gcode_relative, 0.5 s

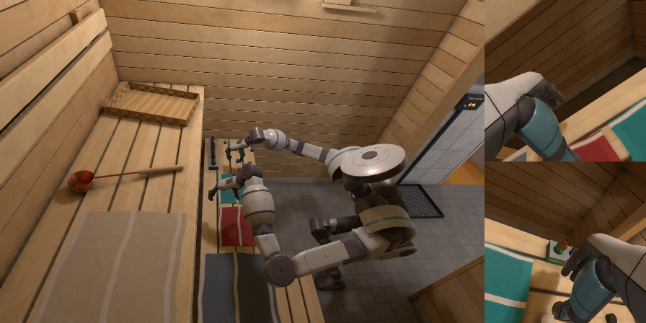R 747 -478 99, 0 -1 -100, 96 -29 0, 51, tips 21 22 153, 30 93 155, 6 94 155. L 814 -105 167, 0 0 -100, -100 0 0, 119, tips 22 14 152, 30 -130 154, 6 -130 154. Base. Camera 867 707 1230, -10 -71 -69, -99 4 11

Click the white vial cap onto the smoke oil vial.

T1 G91 G1 X-35.1 Y1.4 Z-57.9 A-0.1 B-0.5 C0.5 S50.7
